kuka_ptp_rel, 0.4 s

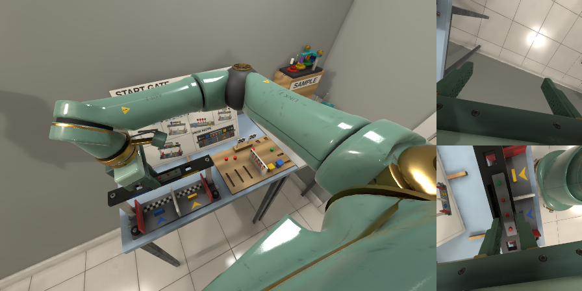R joints 96 12 -88 99 -140 132 139, 427 -33 160, -3 -21 -98, -99 17 0, 25. L joints 141 58 -128 105 -102 100 -172, 474 338 249, 0 0 -100, 0 100 0, 110. Torso joints 278. Base. Camera 155 -46 531, 54 -39 -74, -58 -81 0

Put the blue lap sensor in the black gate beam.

R: PTP_REL {A1 2.85, A2 1.79, A3 1.29, A4 2.29, A5 1.87, A6 2.04, A7 -0.72}
R: GRIP(23.8)
L: PTP_REL {A1 0.02, A2 -0.01, A3 0.01, A4 0.07, A5 -0.01, A6 0.01, A7 0.07}
